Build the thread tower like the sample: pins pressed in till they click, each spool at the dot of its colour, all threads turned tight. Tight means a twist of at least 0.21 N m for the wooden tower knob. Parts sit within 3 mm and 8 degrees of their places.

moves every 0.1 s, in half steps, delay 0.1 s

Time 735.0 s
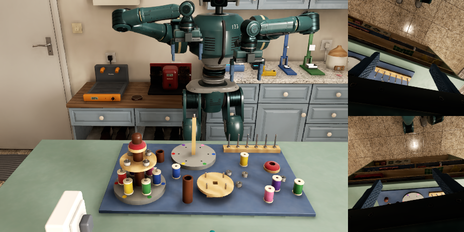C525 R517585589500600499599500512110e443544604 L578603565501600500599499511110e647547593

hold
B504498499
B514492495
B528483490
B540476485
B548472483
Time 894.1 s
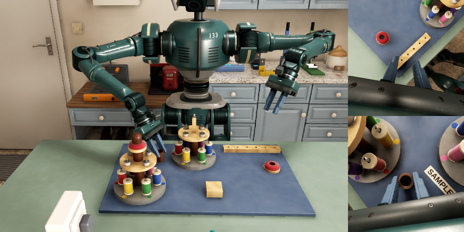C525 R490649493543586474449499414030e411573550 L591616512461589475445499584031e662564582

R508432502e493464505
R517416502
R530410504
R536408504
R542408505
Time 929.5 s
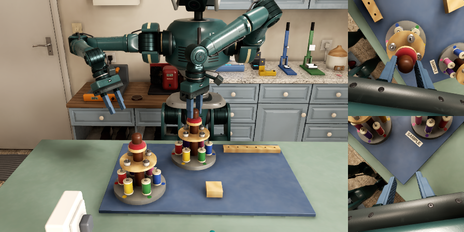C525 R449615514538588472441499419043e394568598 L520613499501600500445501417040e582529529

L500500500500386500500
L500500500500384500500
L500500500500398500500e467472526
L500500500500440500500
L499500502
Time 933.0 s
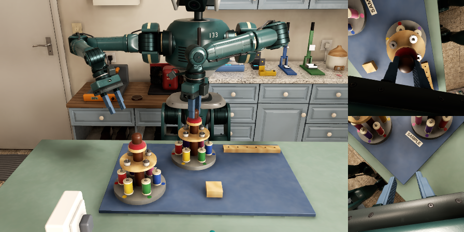C525 R449615514538588472441499419043e394568598 L520614499501600500563499578030e590547521

L501498498502616501500e504512497
L501498498500602500500
L501498498500560500500
hold
hold
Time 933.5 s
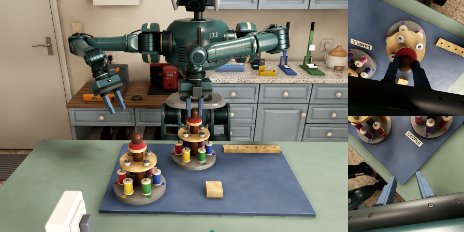C525 R449615514538588472441499419043e394568598 L520614499501600501600499510030e591551520

L501498498500500500510
hold
hold
hold
L499500502500498500500
L499500502500466500500
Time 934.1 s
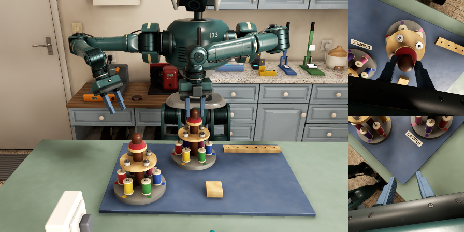C525 R449615514538588472441499419043e394568598 L520613499501600501600499510040e591550520

L499500502500422500500
L500498500500394500500
L500500500500386500500e497480505
L500500500500384500500
L500500500500386500500
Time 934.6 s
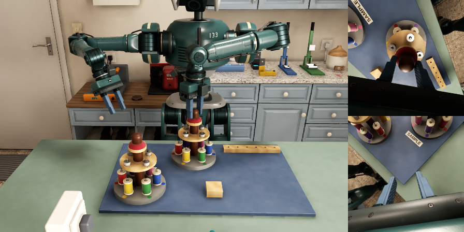C525 R449615514538588472441499419043e394568598 L520613499501600501564499577040e590548521

L500500500500384500500
L500500500500384500500
L500500500500384500500e491472509
L500500500500384500500
L500498500501384498500
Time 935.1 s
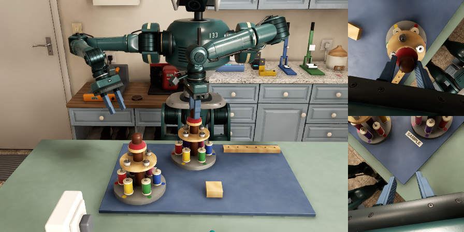C525 R449615514538588472441499419043e394568598 L520613499500600500465500594040e589543522

L499500502501384498500
L500500500500386500500
L500500500500384500500
L500500500500384500500
L498500499498386499500
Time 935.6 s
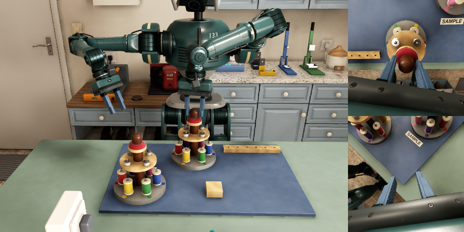C525 R449615514538588472441499419043e394568598 L520613499501600501401501516040e587537525

L500500500500386500500e481470515
L500500500500384500500
L500500500500384500500
L500500500501384498500
L500500500501386498500
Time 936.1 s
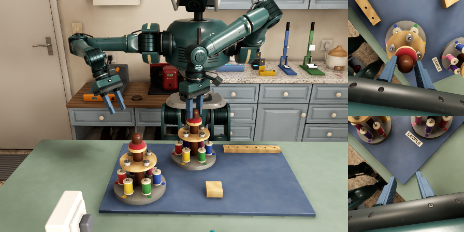C525 R449615514538588472441499419043e394569598 L520614499501600500436501423040e582530528

L500500500500384500500
L499500502500384500500
L499500502500388500500
L500500500500418500500e471476522
L500500500500464500500
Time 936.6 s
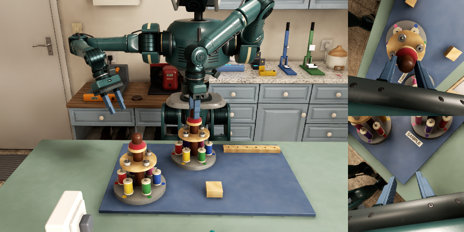C525 R449615514538588472441499419043e394569598 L520613499501600501533500405040e576523533

L500500500500492500500
hold
hold
L500502500500502500460
hold
L500500500
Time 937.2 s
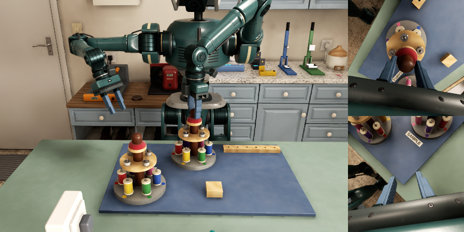C525 R449615514538588472441499419043e394569598 L520614499501600501540500408036e574521535

hold
L501500498500514500500
L501500498500554500500
L501500498500594500500
L501498498500612500500
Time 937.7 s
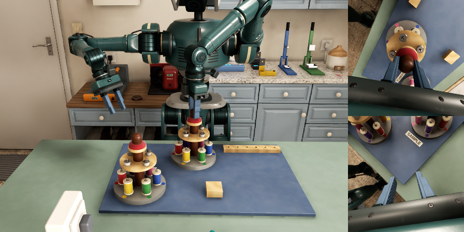C525 R449615514538588472441499419043e394569598 L520614499501600501525501403030e575523534

L501498498500614500500
L501498498500614500500
L501498498500616500500
L501498498500616500500
L502498496500616500500
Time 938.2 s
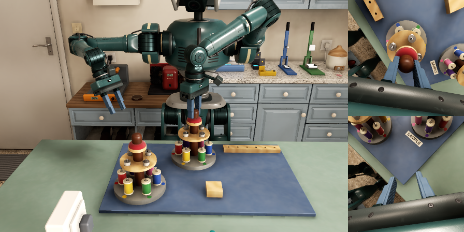C525 R449615514538588472441499419043e394569598 L520614499501600501429501429030e582530529

L502498496500616500500
L502498496500614500500
L500498496500616500500e514522489
L500498496500616500500
L500498496502614501500
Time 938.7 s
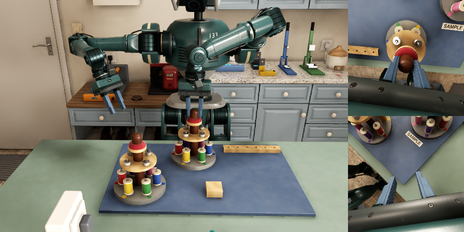C525 R449615514538588472441499419043e394568598 L520614499501600500404501526030e586537525

L500498496502614501500
L499498497501616503500
L499498497501618503500e509516496
L499498497501616503500
L499498497501614503500
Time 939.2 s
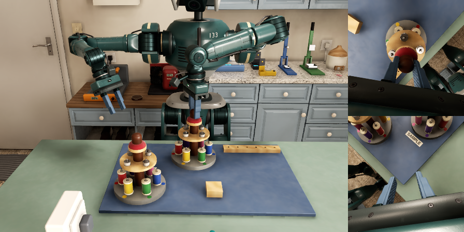C525 R449615514538588472441499419043e394568598 L520614499501600501475500597030e589543522

L499498497502614501500
L499498497500616500500
L501496498500616500500
L501496498502614501500e504510497
L501496498502616501500
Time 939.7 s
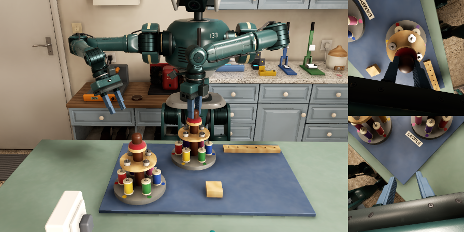C525 R449615514538588472441499419043e394569598 L520614499501600500571499571030e590548521

L501496498500604500500
L501496498500560500500
hold
hold
L501496498500500500510
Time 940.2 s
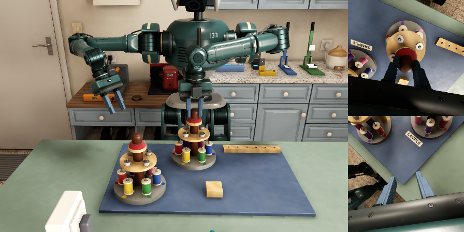C525 R449615514538588472441499419043e394569598 L520614499501600501600499510030e591551520

L501496498500500500509
L499498502500498500500
L499500502500466500500
L499500502500422500500
L500500500500394500500
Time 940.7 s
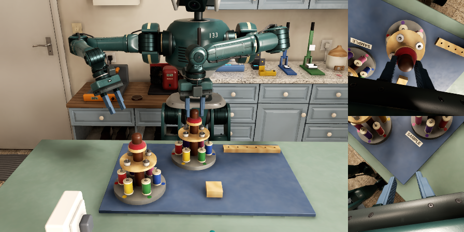C525 R449615514538588472441499419043e394568598 L520614499501600501598499518039e591550520

L500500500500384500500e496480504
L500502500500384500500
L499500502500386500500
L499500502500384500500
L500500500500384500500
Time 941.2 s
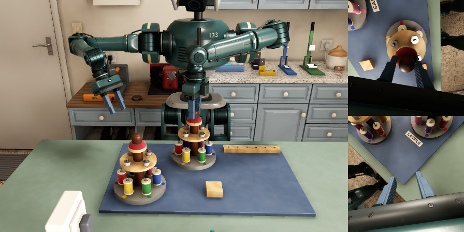C525 R449615514538588472441499419043e394568598 L520614499501600501537499593039e590546521

L500500500500384500500e492476507
L500500500500384500500
L500498500500384500500
L500500500500386500500
L500500500500386500500
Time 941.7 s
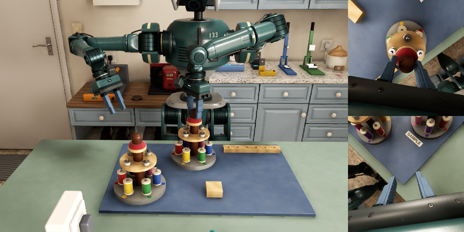C525 R449615514538588472441499419043e394568598 L520614499501600500438500578039e588541523

L500500500500386500500e485472513
L500500500501384498500
L500500500501384498500
L498498499500384500500
L500500500500384500500
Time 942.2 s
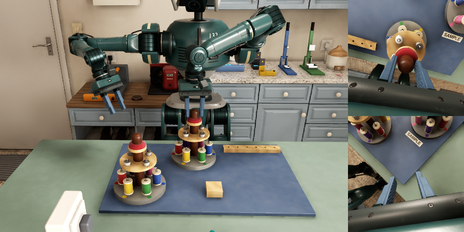C525 R449615514538588472441499419043e394569598 L520614499501600501401501486039e585534526

L500500500500384500500
L500500500500386500500
L500500500500384500500
L499500502501384498500e471468522
L500500500501386498500
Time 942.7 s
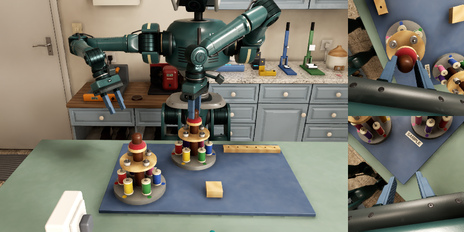C525 R449615514538588472441499419043e394569598 L520614499501600501463501407039e581528530

L498500499500388500500
L500502500500418500500
L500500500500462500500
Le492494507
L500500500
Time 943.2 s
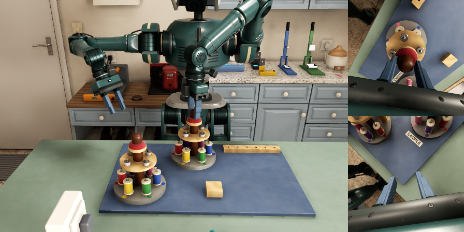C525 R449615514538588472441499419043e394568598 L520614499501600501540501408039e574522534

hold
L500502500500502500461
hold
L500500500
hold
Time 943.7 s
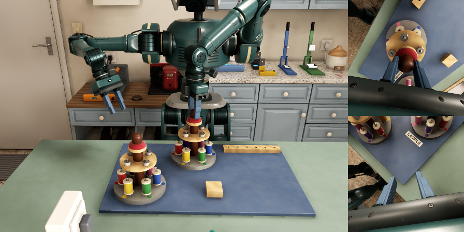C525 R449615514538588472441499419043e394569598 L520614499501600501540501408030e574522535

hold
L501500498500532500500
L501500498500578500500
L501500498500608500500
L501498498500616500500
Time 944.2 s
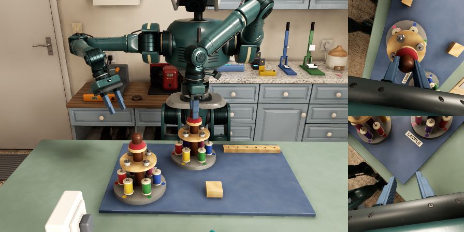C525 R449615514538588472441499419043e394569598 L520614499501600501505501400029e576523533

L501498498500616500500
L501498498499614502500
L502498496499614502500
L502498496499614502500
L502498496499616502500
